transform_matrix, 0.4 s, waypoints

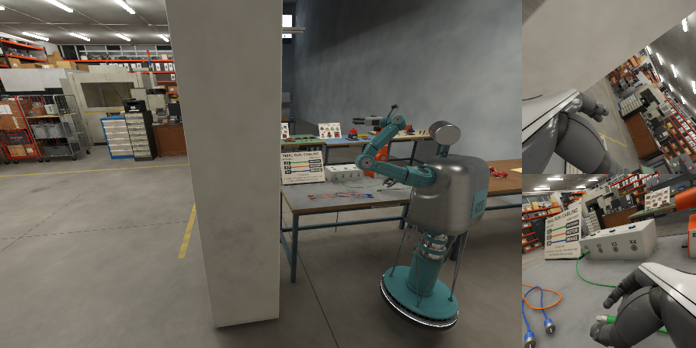R 477 -173 69, 12 84 -53, 99 -15 0, 16, tips 15 26 124, 16 68 125, 6 44 74. L 444 298 665, 90 -43 6, -44 -88 18, 96, tips 15 12 123, 21 -106 124, 4 -106 125. Base. Camera -478 1565 850, 82 -45 -36, -49 -87 -2
right matrix: 0.077 0.989 0.123 0.477 0.521 -0.146 0.841 -0.173 0.850 -0.001 -0.527 0.069; gripper: 0.016; thumb: 0.015 0.026 0.124; index: 0.016 0.068 0.125; middle: 0.006 0.044 0.074
left matrix: 0.026 -0.437 0.899 0.444 0.191 -0.881 -0.433 0.298 0.981 0.183 0.060 0.665; gripper: 0.096; thumb: 0.015 0.012 0.123; index: 0.021 -0.106 0.124; middle: 0.004 -0.106 0.125
base: 0.000 0.000 0.000

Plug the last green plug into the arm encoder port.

right matrix: 0.113 0.990 0.082 0.510 0.523 -0.129 0.843 -0.166 0.845 -0.052 -0.532 0.019; thumb: 0.015 0.025 0.124; index: 0.015 0.069 0.125
left matrix: 0.026 -0.437 0.899 0.444 0.191 -0.881 -0.433 0.298 0.981 0.183 0.061 0.665
